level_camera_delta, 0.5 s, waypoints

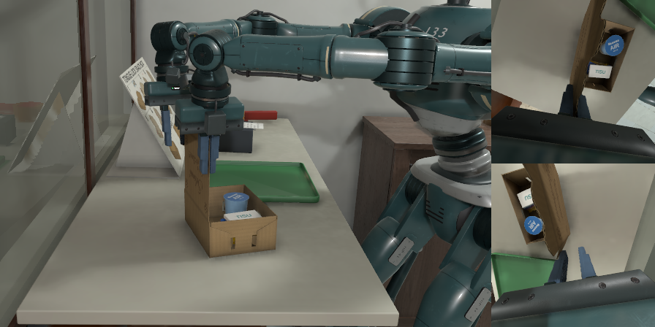R -133 295 1109, 8 99 -13, -93 2 -37, 22. L -56 296 940, -2 99 14, 94 -3 34, 4. Base. Camera 471, 1 29 96, 100 -4 0

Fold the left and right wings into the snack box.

R516500484490500495499 L499500498500497501496 B500501500
